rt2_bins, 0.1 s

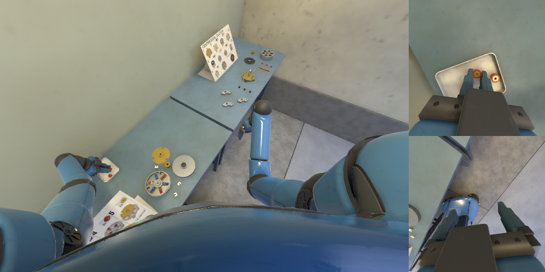R 475 -324 179, 0 0 -100, 0 -100 0, 94. L 473 511 21, 9 -33 -94, -97 -25 0, 18. Base. Camera 97 -11 895, 50 -8 -86, -17 -99 0

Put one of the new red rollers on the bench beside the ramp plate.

0 128 128 128 128 128 128 0 128 128 131 128 128 128 231 128 128 128
